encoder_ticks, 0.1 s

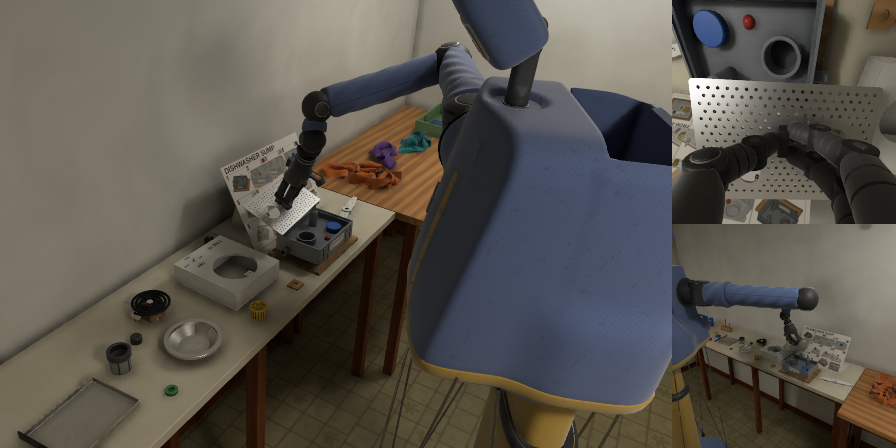R joints 81 92 -99 122 -66 -30 48, 537 -677 206, 28 -26 -92, 41 90 -12, 5, tips 0 -15 175, 15 12 177, -15 13 177. Torso joints 927. Base. Camera 266 954 1108, 6 -86 -51, -99 -11 8
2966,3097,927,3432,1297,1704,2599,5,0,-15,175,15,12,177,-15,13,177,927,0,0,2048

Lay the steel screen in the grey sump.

2981,3126,951,3369,1207,1885,2544,0,0,18,157,15,-13,164,-15,-14,164,924,0,0,2048
